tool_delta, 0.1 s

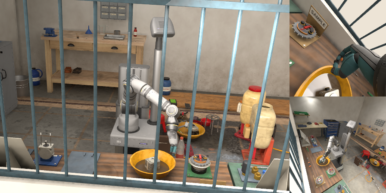R 187 846 1439, 0 100 0, -7 0 -100, 4, tips 15 26 90, 15 49 92, 6 37 53. Base. Camera 1796, 2 35 94, 100 -5 0

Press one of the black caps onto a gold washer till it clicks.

R554473501500500500496t501505497i501494497m500500500 B500500500
